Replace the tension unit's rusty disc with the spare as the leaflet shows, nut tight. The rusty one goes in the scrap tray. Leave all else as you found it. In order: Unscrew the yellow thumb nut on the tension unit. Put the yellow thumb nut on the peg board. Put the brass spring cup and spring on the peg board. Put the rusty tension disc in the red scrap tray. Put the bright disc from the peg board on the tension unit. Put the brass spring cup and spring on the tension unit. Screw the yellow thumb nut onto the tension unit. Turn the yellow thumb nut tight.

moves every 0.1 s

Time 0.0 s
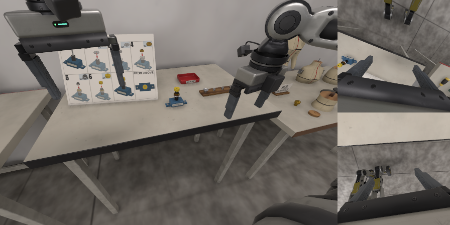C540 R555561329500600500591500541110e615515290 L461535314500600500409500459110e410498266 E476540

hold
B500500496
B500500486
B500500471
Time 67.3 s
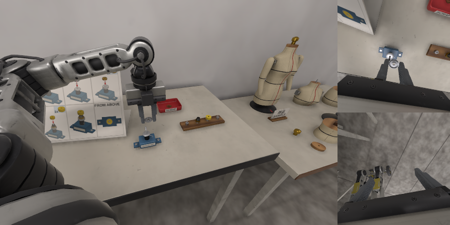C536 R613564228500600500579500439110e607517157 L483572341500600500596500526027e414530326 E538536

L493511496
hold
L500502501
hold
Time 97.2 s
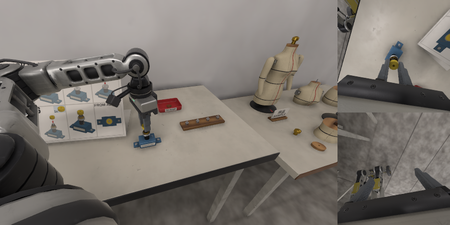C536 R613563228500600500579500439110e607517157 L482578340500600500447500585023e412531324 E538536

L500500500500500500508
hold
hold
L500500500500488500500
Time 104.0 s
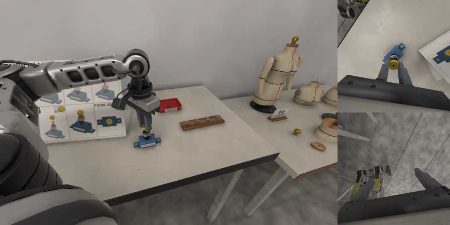C536 R613564228500600500579500439110e607517157 L482578340500600500433500575023e412532324 E538536

L500500500500519500500
hold
hold
L500500500500500501510
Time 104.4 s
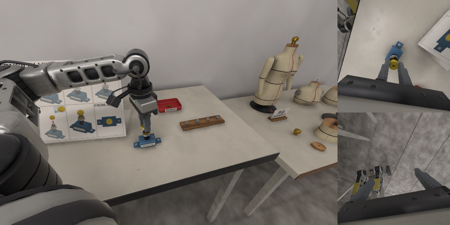C536 R613564228500600500579500439110e607517157 L482578340500600500447500585023e412532324 E538536

L500500500500500501508
hold
hold
L500500500500496500500
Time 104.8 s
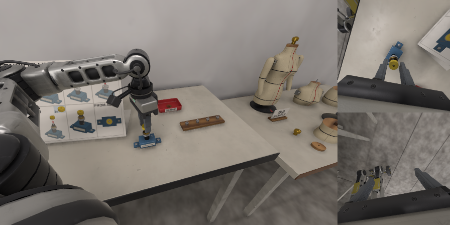C536 R613564228500600500579500439110e607517157 L482578340499600500447500585031e412532324 E538536

L500500500500478500500
L500500500500459500500e499497499
L500500500500450500500
L500500500501449500500
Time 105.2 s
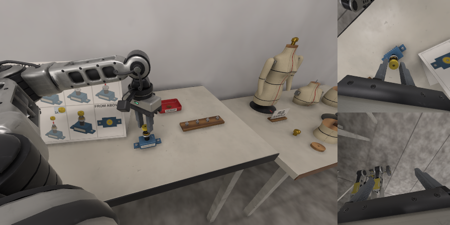C536 R613564228500600500579500439110e607518157 L482579340500600500412500547031e412532324 E538536

L500501500501449500500
L500500500500448499500
L500499500500448499500
L500500500500449500500
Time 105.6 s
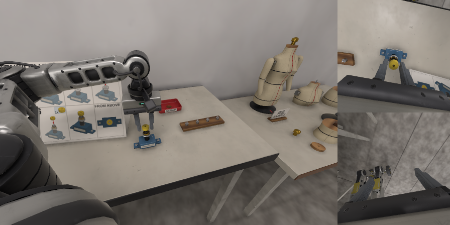C536 R613564228500600500579500439110e607518157 L481579340500600500404500471031e412532324 E538536

L500500500500449500500
L500500500501448500500
L500500500501448500500
Re499500500 L500500500500449500500e501497500
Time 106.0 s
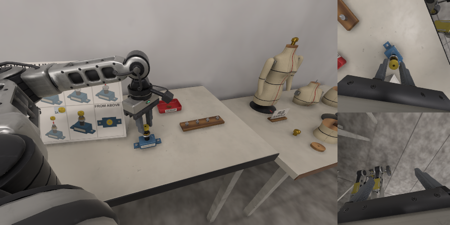C536 R613564228500600500579500439110e607518157 L482579340500600500445500417031e412533324 E538536

L500500500500449500500
L500499500500448500500
L500500500500448500500
L500500500501449500500
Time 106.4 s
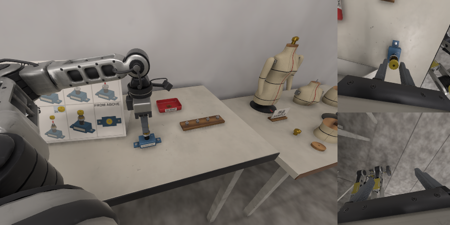C536 R613563228500600500579500439110e607517157 L482578340500600500529500404031e412531324 E538536

L500500500501449500500
L500500500500448500500
L500500500500448500500
L500500500500449500500
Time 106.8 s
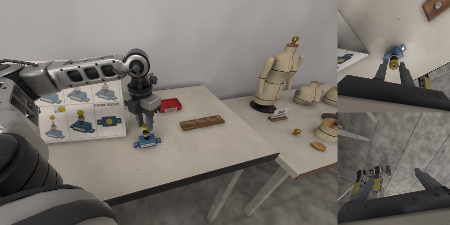C536 R613563228500600500579500439110e607517157 L482578340500600500583500445031e412532324 E538536

L500500500500449500500
L500500500500448500500e500497500
L500500500501448501500
L500501500501449501500
